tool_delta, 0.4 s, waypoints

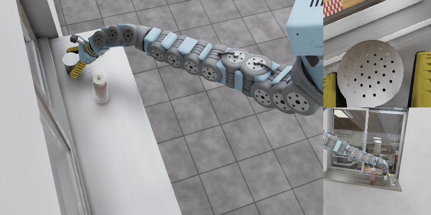R -280 1209 742, -71 69 -13, -18 0 98, 92. Base. Camera 1260, 8 91 42, 100 -9 0

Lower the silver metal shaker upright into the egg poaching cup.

R499500501500500500462 B500500500
